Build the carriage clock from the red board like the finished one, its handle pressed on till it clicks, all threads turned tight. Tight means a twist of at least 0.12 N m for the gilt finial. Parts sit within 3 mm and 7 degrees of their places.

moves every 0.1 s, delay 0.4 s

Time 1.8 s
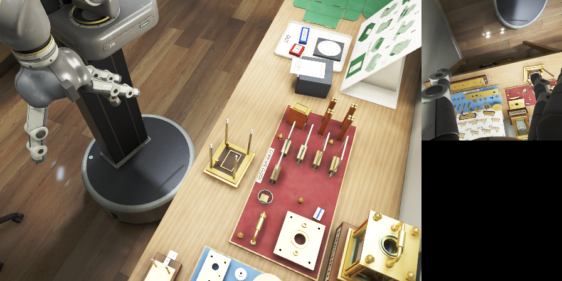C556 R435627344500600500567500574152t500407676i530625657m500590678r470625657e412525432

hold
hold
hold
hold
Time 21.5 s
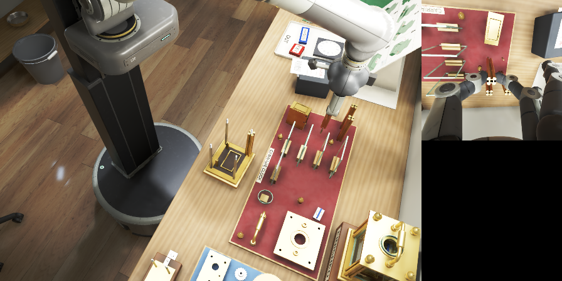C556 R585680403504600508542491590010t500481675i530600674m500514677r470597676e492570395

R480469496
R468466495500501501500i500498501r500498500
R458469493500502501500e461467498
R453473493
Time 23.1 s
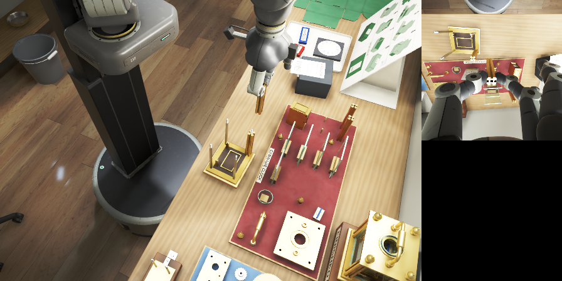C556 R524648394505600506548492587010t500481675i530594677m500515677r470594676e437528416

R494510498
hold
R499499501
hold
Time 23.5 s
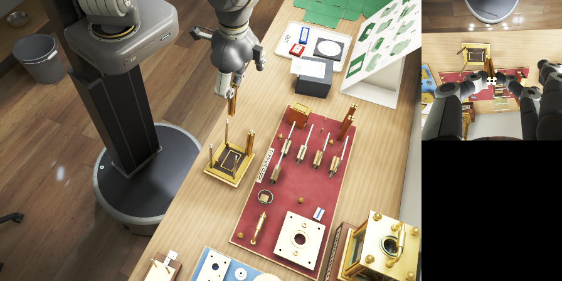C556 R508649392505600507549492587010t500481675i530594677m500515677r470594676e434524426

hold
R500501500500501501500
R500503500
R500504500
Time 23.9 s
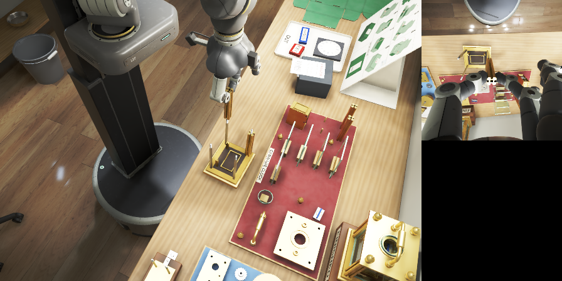C556 R507651392504600507549492587010t500481675i530594677m500515677r470594676e434525425

R500504500
R500505500
R500505500
R500503500
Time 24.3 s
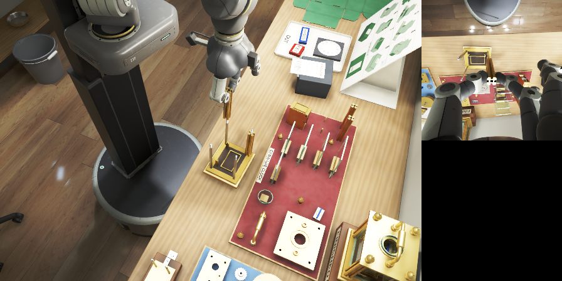C556 R507652391503600507550492586010t500481675i530594677m500515677r470594676e434525423

hold
hold
R500505500
R500513499
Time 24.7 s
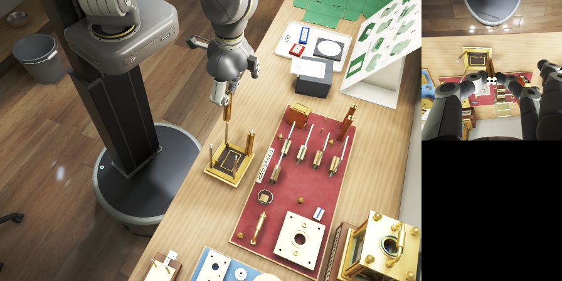C556 R507654391503600507550492586010t500481675i530594677m500515677r470594676e434526421

R500521499
R500528500
R500534501
R500537500
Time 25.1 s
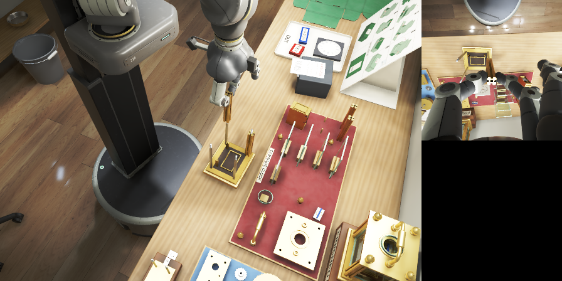C556 R507655392503600507550492586010t500481675i530594677m500515677r470594676e434526420

R500535500499500499500
R499532500
R499525500
R500518500
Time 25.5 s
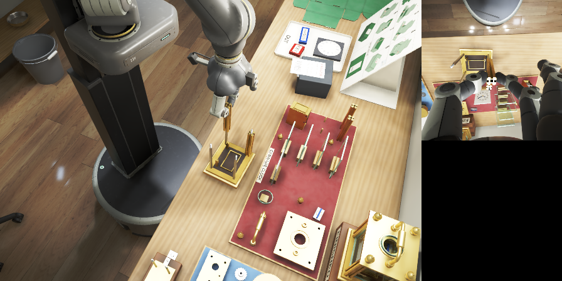C556 R507668392503600507550492586010t500481675i530594677m500515677r470594676e438530410

R500511500
R500505500
R500501500
hold
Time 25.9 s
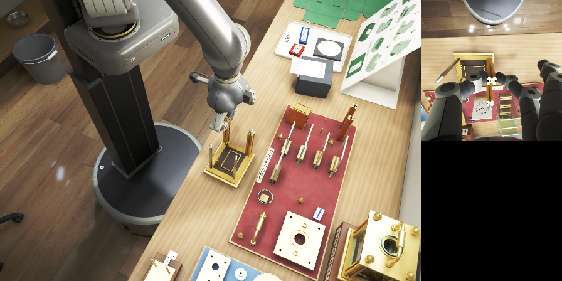C556 R507682391504600507550492586010t500481675i530594677m500515677r470594676e444536400

hold
Rt500511495m500484493
Rt500501500m500499500
Rt500498500m500501500
Rt500497500m500502500
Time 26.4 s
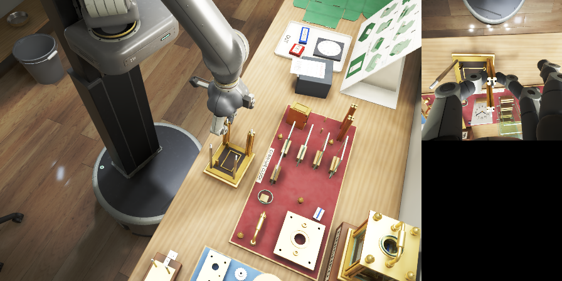C556 R507685391504600506550493586011t500481675i530594677m500516677r470594676e446538398

Rt500496500m500503500
Rt500495500i500509496m500506500r500509496
Rt500495500i500517491m500506500r500519490
Rt500497500i500517490r500518490
Rt500499501i500515490r500516490
Ri500513490r500513491
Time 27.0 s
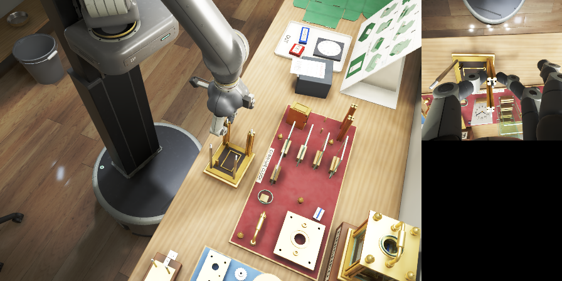C556 R507685391504600506550493586019t500477675i530596676m500519677r470595675e446538398

Rt500500501i500512490m500500501r500511492
Ri500509493r500507494
R500493500
R500482500
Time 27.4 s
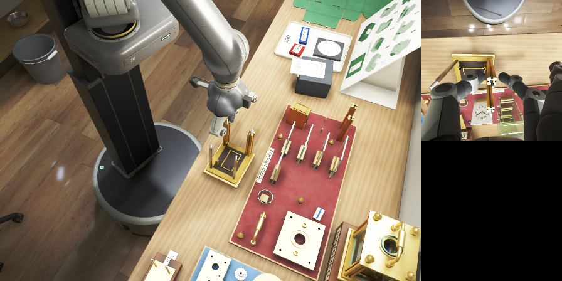C556 R507685391504600506550493586026t500474676i530615664m500524677r470617663e446538398

R503475501r500504496
R509475502500501500500
R522479503500505501500r500505496
R537486506501510501500
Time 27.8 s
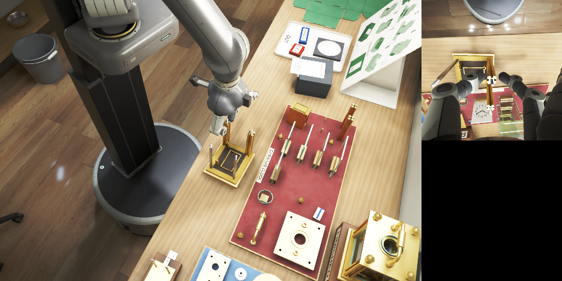C556 R507681391504600506550493586026t500474676i530625657m500524678r470621661e444536401

R547493509501516500500
R551498509500523500500r500501499
R552501509500527500500
R552503510500528499500
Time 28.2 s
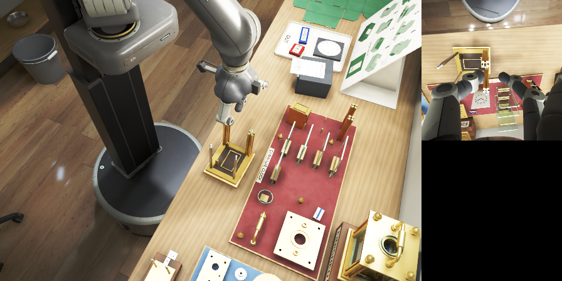C556 R517672393504600506557493582026t500474676i530624657m500524678r470624658e446534405

R552503510500528499500
R552503509500529499500e536515504
R552503509499529499500e536516506
R551503509499529499500
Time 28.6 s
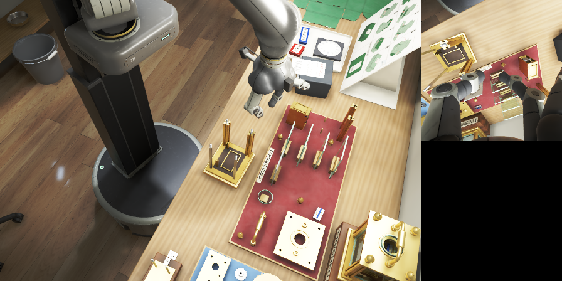C556 R537672397505600505581493558026t500474676i530624657m500524678r470625657e457538404

R552503510500529498500
R552503510500528498500
R552503509499527499500
R552503509499526499500
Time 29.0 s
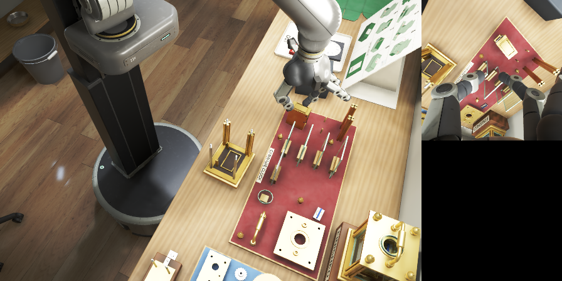C556 R563674401507600501599493512026t500474676i530624657m500524678r470625657e478547407

R550504509499521499500
R546506507499514499500
R536509505500508499500
R522511503
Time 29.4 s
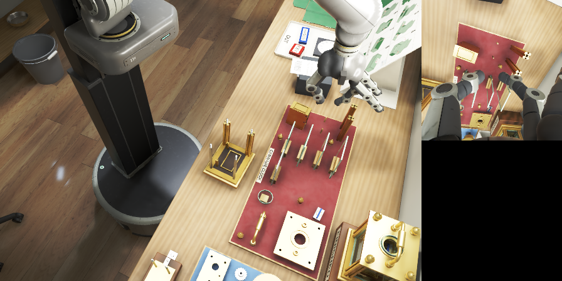C556 R587675406507600498595493470026t500474676i530624657m500524678r470625657e495558414

R510509501
R503504499
hold
hold
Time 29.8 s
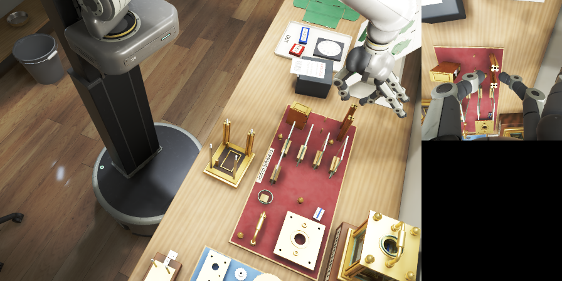C556 R602678408506600497590493456026t500474676i530624657m500524678r470625657e506569418

hold
hold
R500504499
R500508499
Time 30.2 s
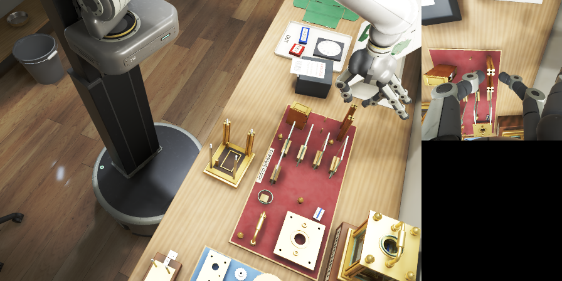C556 R603680408507600497590492457026t500474676i530624657m500524678r470625657e508572419

R500513499
R500515500
R500514500
R500510500
R500506500
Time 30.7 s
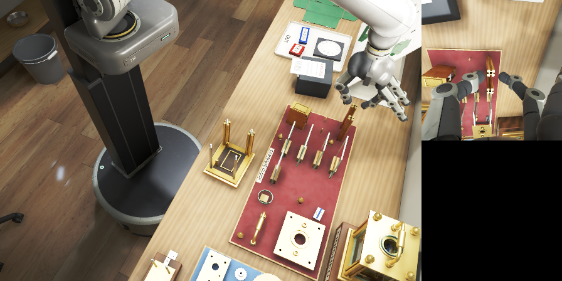C556 R603683408507600497590492457026t500474676i530624657m500524678r470625657e509573418

R500503500
R500501500
Rt500505500m500495500
Rt500506500m500494500
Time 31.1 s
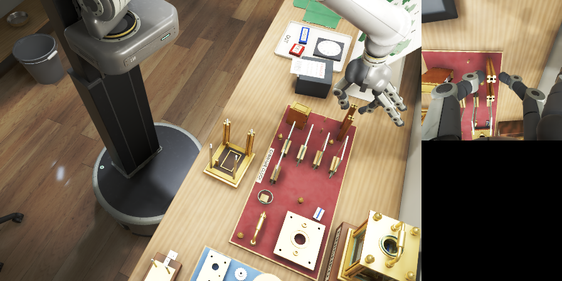C556 R603688408507600497590492457026t500474676i530624657m500524678r470625657e510576418

Rm500494500
Rt500506500m500494500
Rt500506500m500494500
Rt500501499m500498499
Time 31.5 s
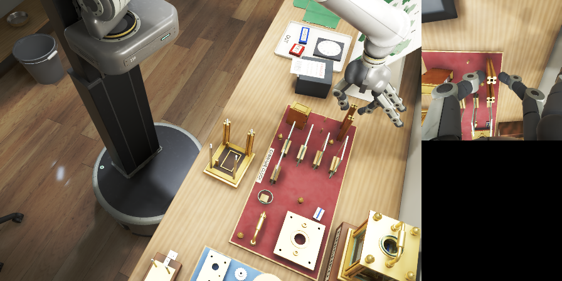C556 R604688408507600497590492457023t500476676i530624657m500522679r470625657e510576418

Rt500509496i500498501m500485493r500497502
Rt500517492i500495504m500472486r500494505
Rt500524489i500491507m500465481r500493506
R500496500i500492506r500492506
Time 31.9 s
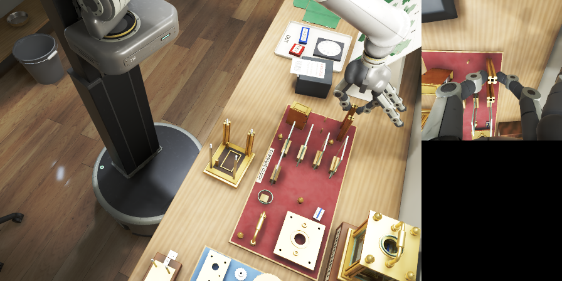C556 R604688408507600497590492457014t500481677i530624657m500517679r470625657e510576418

R500493500t500523489i500495504r500492506
R500488500i500498501r500492506
R499485500r500492505
R499485500i500499500r500492505
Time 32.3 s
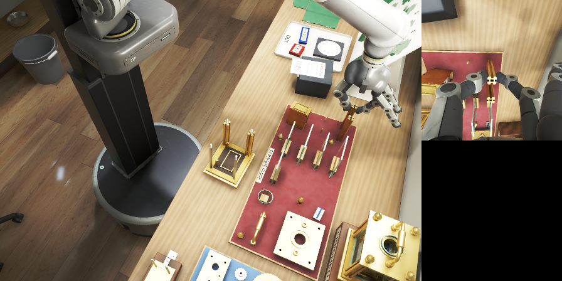C556 R604688408507600497590492457010t500482676i530614666m500515678r470619662e510576418

R500487500i500495503r500492505
R500491500i500493504r500492505
R500495500i500493504r500492504
hold
